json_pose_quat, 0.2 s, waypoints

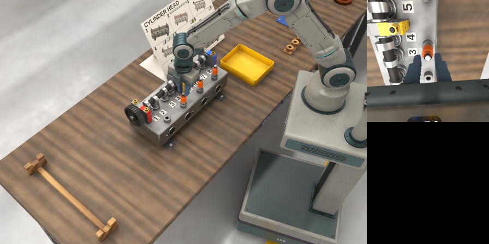R 569 160 209, 0 -1 -100, -95 31 0, 23. Base. Camera 246 1096 1312, 20 -57 -80, -94 -33 0
{"arm": {"position": [0.569, 0.160, 0.209], "rotation": [0.004, 0.589, -0.808, 0.002], "gripper": 0.023}, "base": [0.000, 0.000, 0.000]}

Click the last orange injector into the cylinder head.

{"arm": {"position": [0.538, 0.096, 0.229], "rotation": [0.003, 0.619, -0.785, 0.000]}}
